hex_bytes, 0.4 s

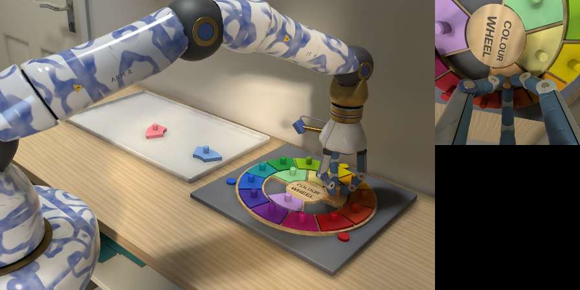R 257 502 837, 2 100 -3, 85 0 53, 10, tips 0 -13 146, 11 7 146, -12 7 146. Base. Camera 543, 1 44 90, 100 -3 0

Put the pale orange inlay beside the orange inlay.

80080880E82482F7F3E188007CC8078178148057D780F807800800800
